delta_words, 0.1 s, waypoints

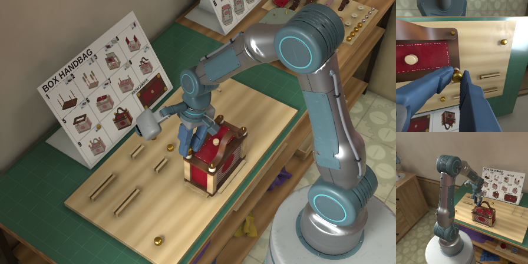R -36 1238 983, -16 98 -12, -81 -20 -56, 20. Camera 1404, 0 76 65, 100 0 0

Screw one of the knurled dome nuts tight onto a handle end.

R left 1 down 1 away 8 cw 50 close 20
